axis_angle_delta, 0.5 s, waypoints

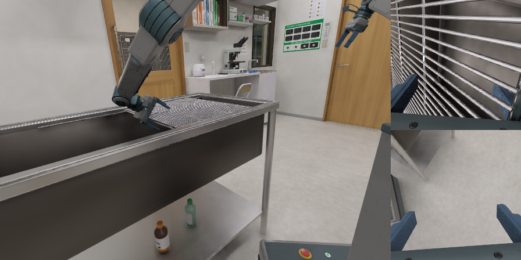R 719 -252 927, 15 41 -90, 98 -18 8, 110. L 392 668 642, 59 -53 -61, -43 43 -79, 102. Camera -457 402 867, 94 12 -32, 11 -99 -6

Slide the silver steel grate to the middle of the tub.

right position: 0.0 0.0 0.0
left position: -8.5 3.2 5.4; rotation: -0.73 0.28 -0.63 1.8
